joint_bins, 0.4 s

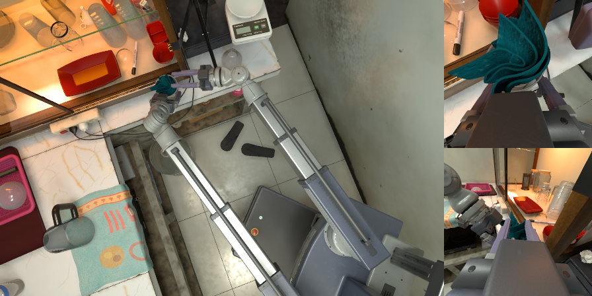R joints 31 134 127 73 -55 -80, 830 -419 199, 89 38 -23, 40 -92 0, 32. L joints -29 231 237 28 -61 -48, 867 -390 72, 23 -60 -77, -93 -36 0, 72. Torso joints 707. Camera 526 -165 1188, 5 -10 -99, -91 -42 0

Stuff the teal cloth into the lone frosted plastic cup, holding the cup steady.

128 128 128 130 128 127 84 128 128 128 128 128 128 224 128
